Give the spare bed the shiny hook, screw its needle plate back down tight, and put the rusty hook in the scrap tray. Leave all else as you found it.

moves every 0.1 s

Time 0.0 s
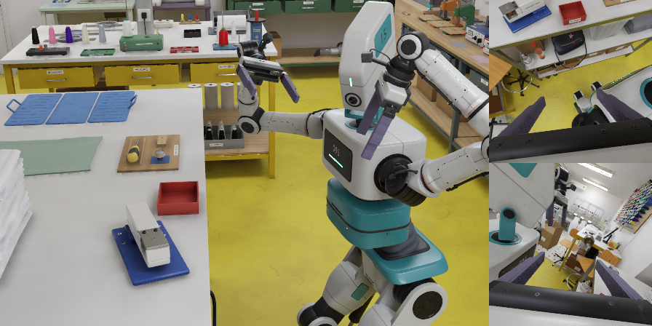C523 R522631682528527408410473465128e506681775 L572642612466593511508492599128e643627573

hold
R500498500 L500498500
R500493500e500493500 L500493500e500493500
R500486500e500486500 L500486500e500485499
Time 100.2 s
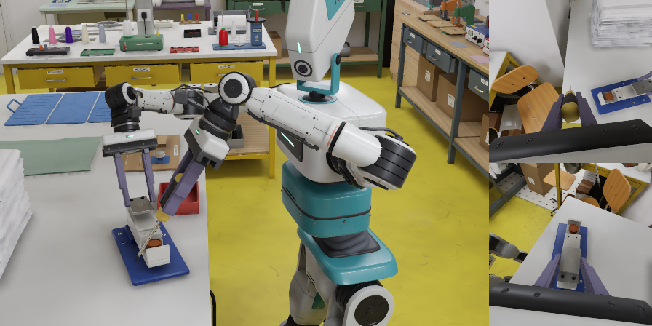C523 R436669590520584449407500464049e459637686 L462638522448584486474500597028e564609510

R492506522
R497509508
R500510500
R500507500
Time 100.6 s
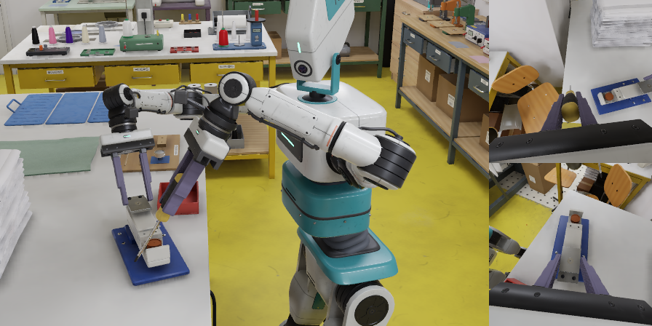C523 R434672596520584449407500464049e458640691 L462638522448584486474500596028e563609510

R500504500
R500502500
R500501500
hold
hold
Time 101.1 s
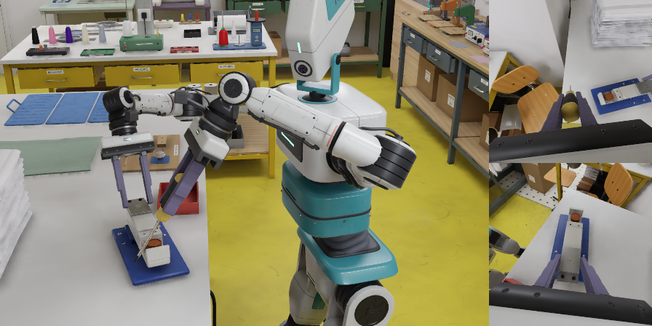C523 R434674596520584449407500464049e458640691 L462638522448584486474500596028e563609510

R500500500500500500517
hold
hold
hold
hold
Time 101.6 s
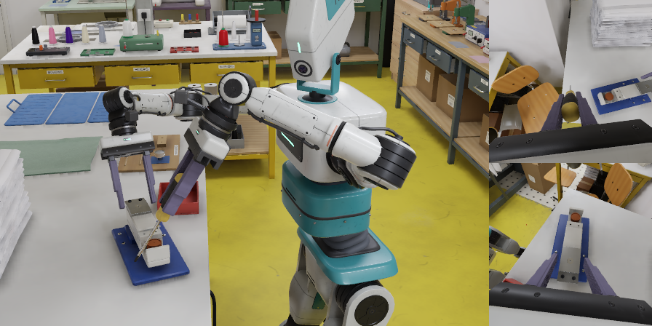C523 R434673596520584449407500464066e458640691 L462638522448584486474500596028e563609510

hold
R500495501
R499486503
R501481498
R506482485
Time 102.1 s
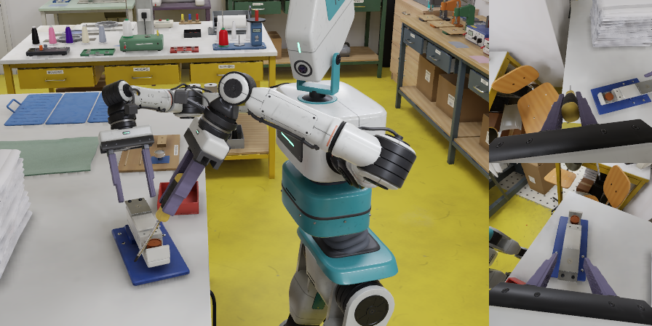C523 R434669596520584449407500464066e458638690 L462638522448584486474500596028e563609510

R512487470500500500496
R516493457
R518498452500500500494
R518499452
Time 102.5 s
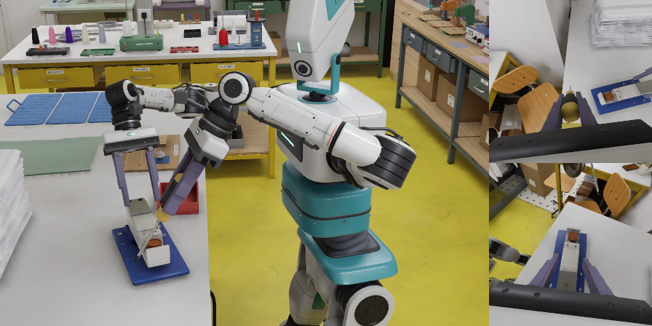C523 R440665579521584449407501463060e461633675 L462638522448584485474500596028e563609510

R515499459
R511499470
R507500482
R503500492
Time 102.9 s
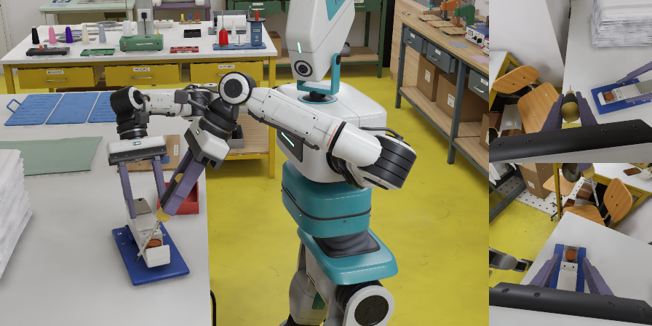C523 R446665566521584450407501463060e467631663 L462638522448584485474500596028e563609510

hold
hold
hold
hold
hold
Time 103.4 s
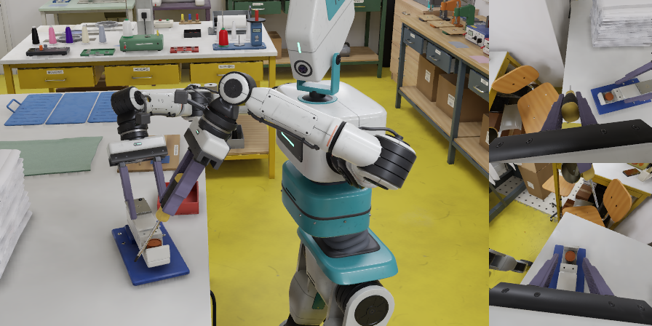C523 R446665565520584449407500464060e467631662 L462638522448584486474500597028e563609510

hold
R501505497500500500497
R502512494500500500491
R504521491
R504526489500500501490
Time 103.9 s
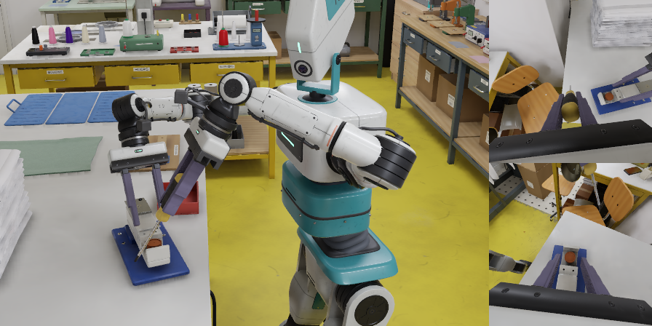C523 R447670563520584449407500464051e467633661 L462638522448584486474500596028e563609510

R504525490
R503521492500500500500
R502516494
R502513496
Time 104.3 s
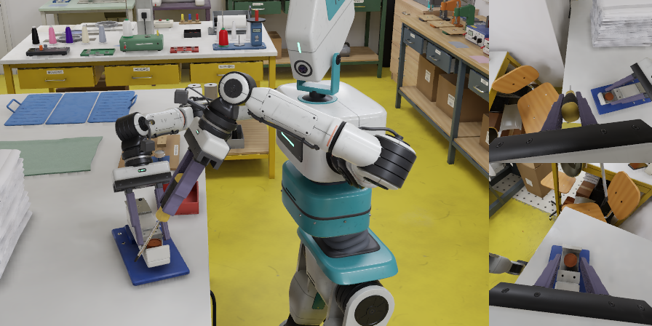C523 R448679559520584449407500464049e468638659 L462638522448584486474500596028e563609510

R501508498
hold
hold
R500500500500500500471
hold
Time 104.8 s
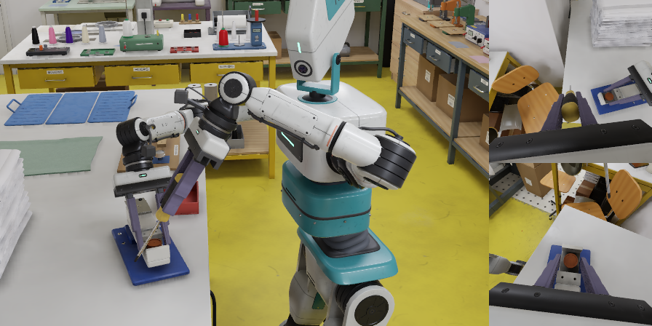C523 R448681559520584449407500464049e468639659 L462638522448584486474500596028e563609510

hold
hold
hold
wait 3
R500493500
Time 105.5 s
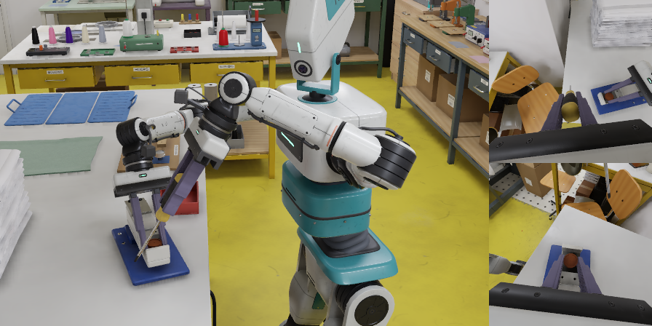C523 R448681559520584449407500464033e468639659 L462638522448584486474500596028e563609510

R500486500
R500477500
R500471501
R498471505500501500500
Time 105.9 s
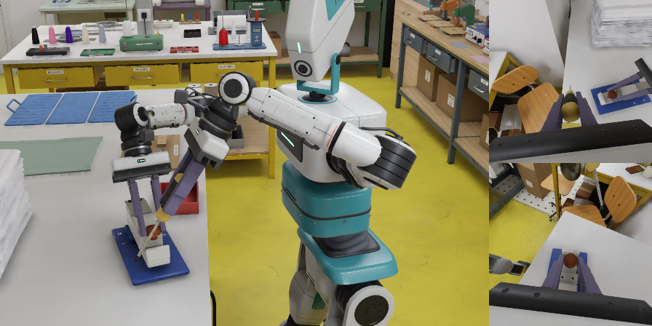C523 R448672559520584449407500464033e469634658 L462638522448584486474500596028e563609510

R495476513500503500500
R488486528500506500500
R482495543500509500500
R479500550499510499500
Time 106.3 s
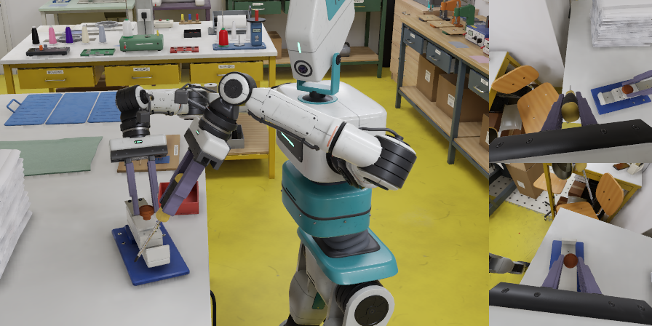C523 R442666573513584447403499474033e463632670 L462638522448584486474500597028e564610510

R479501551500510499500
R479500550501510499500
R479500550501511499500
R479501551500511499500
